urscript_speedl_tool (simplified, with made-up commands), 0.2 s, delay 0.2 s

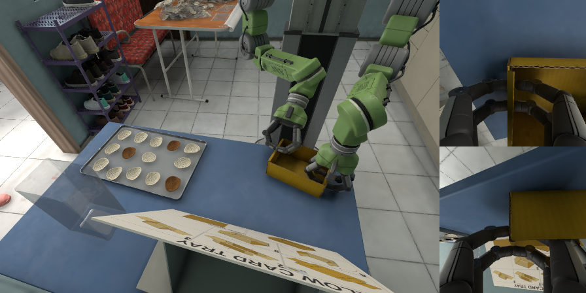R 147 505 441, -40 66 -63, 84 -1 -54, 2, tips 18 -9 129, 18 9 130, -18 5 129, -18 -6 129. L 277 549 357, -1 100 0, -83 -1 55, 6, tips 19 9 127, 18 -12 126, -18 -12 126, -18 7 126. Base. Camera 555, -4 73 68, 100 5 0

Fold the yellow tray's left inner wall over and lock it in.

right: speedl(in_tool([0.000, 0.000, 0.000, 0.00, 0.00, 0.00]), a=5)
right: rq_move(255)
right: set_thumb([0.000, 0.000, 0.000])
right: set_index([0.000, 0.000, 0.000])
right: set_middle([0.000, 0.000, 0.000])
right: set_ring([0.000, 0.000, 0.000])
left: speedl(in_tool([0.000, -0.006, -0.017, 0.00, 0.00, 0.00]), a=5)
left: rq_move(255)
left: set_thumb([0.000, 0.004, -0.001])
left: set_index([0.000, -0.020, 0.008])
left: set_middle([0.000, -0.021, 0.008])
left: set_ring([0.000, 0.031, 0.013])
set_base([0.000, 0.000, 0.00])
